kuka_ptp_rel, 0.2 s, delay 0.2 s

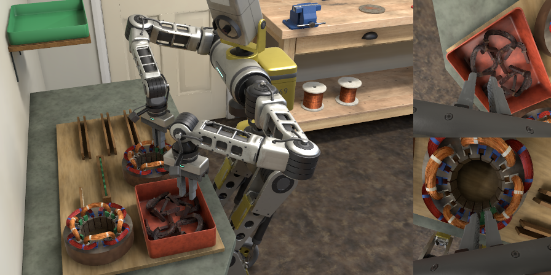R joints 107 8 -108 108 -79 71 60, 330 29 111, 0 0 -100, 58 -82 0, 11. L joints 91 91 -81 124 96 -99 -100, 310 380 172, 0 0 -100, 72 -69 0, 21. Torso joints 398. Base. Camera 509 1409 1028, -20 -81 -54, -97 25 -1

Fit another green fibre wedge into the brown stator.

R: PTP_REL {A1 -0.34, A2 -0.06, A3 -0.32, A4 -0.01, A5 -0.44, A6 -0.28, A7 0.12}
R: GRIP(0.0)
